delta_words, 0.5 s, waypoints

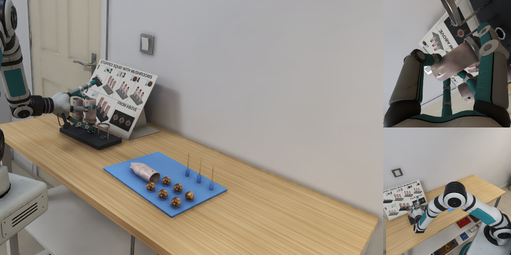R -372 408 1286, 75 9 66, -66 2 75, 44, tips 0 -31 147, 89 -29 145, 18 24 146, -18 23 146, -98 -32 141. Base. Camera 1372, 4 34 94, 99 -11 0

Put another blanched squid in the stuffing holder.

R down 15 near 1 tipaway 0 close 15t500518491i500500500m503487496r497488497l499499499 B500500500
